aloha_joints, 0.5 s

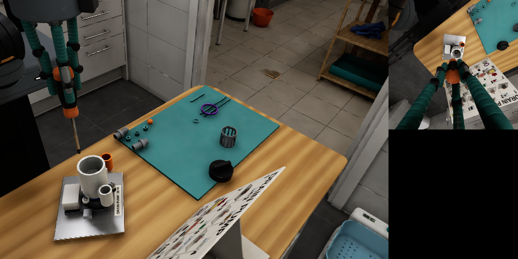R joints 2 -15 -14 116 -28 94 -26, 412 41 335, 1 0 -100, -20 98 0, 31. Torso joints 777. Base. Camera 880 -180 672, -47 60 -65, 74 67 8
[0.030, -0.257, -0.251, 2.019, -0.489, 1.632, -0.459, 0.24, 0.777, 0.000, 0.000, 0.000]

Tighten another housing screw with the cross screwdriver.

[0.155, -0.534, -0.241, 2.020, -0.491, 1.632, -1.240, 0.14, 0.777, 0.000, 0.000, 0.000]
